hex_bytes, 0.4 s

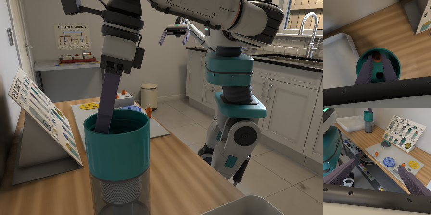R 63 93 1362, -26 48 -83, -95 4 32, 128. L -112 180 393, -24 97 -5, -21 0 98, 26. Camera 429, 0 34 94, 100 -1 0

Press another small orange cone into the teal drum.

8008008008008008000007F2A495697DC80B876A74
